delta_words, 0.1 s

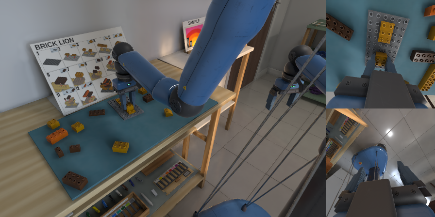R 511 500 736, 0 100 0, 98 0 21, 94. L -137 496 720, 0 100 0, 81 0 59, 30. Camera 539, 1 58 81, 100 -2 0

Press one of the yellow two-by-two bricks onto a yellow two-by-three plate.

R up 1 L right 0 tipaway 0 open 10
